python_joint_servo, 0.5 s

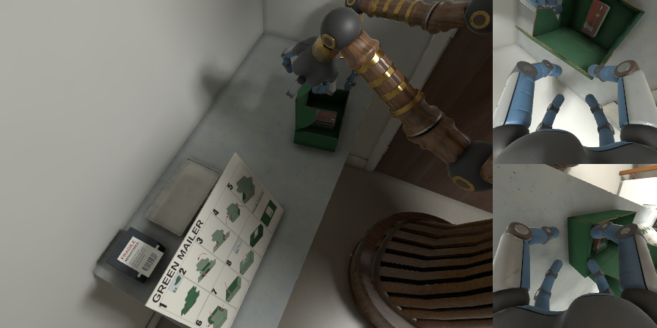R joints 10 37 2 39 32 -98 -79, 697 -204 70, -22 60 -77, 47 75 45, 88, tips 0 -54 179, 54 0 179, 0 54 179, -54 0 179. L joints -47 21 41 107 -2 -99 4, 711 45 291, 37 -24 -90, -93 -4 -38, 76, tips 0 48 179, 47 0 179, 0 -48 179, -47 0 179. Torso joints 609. Base. Camera 387 660 972, 36 -36 -86, -79 -61 -7
right.servo_j([0.179, 0.642, 0.036, 0.674, 0.559, -1.704, -1.381])
right.gripper.move(0.088)
right.move_thumb(0.000, -0.054, 0.179)
right.move_index(0.054, 0.000, 0.179)
right.move_middle(0.000, 0.054, 0.179)
right.move_ring(-0.054, 0.000, 0.179)
left.servo_j([-0.817, 0.372, 0.713, 1.859, -0.033, -1.727, 0.073])
left.gripper.move(0.076)
left.move_thumb(0.000, 0.048, 0.179)
left.move_index(0.047, 0.000, 0.179)
left.move_middle(0.000, -0.048, 0.179)
left.move_ring(-0.047, 0.000, 0.179)
torso.move(0.609)
base.move(0.000, 0.000, 0.000)

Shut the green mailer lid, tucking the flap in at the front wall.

right.servo_j([0.172, 0.626, 0.029, 0.693, 0.543, -1.682, -1.369])
right.move_index(0.044, -0.008, 0.178)
right.move_middle(-0.011, 0.054, 0.179)
right.move_ring(-0.053, 0.000, 0.179)
left.servo_j([-0.871, 0.308, 0.941, 1.792, 0.319, -1.663, 0.284])
left.move_index(0.047, 0.001, 0.179)
left.move_middle(0.000, -0.047, 0.179)
left.move_ring(-0.048, 0.000, 0.179)
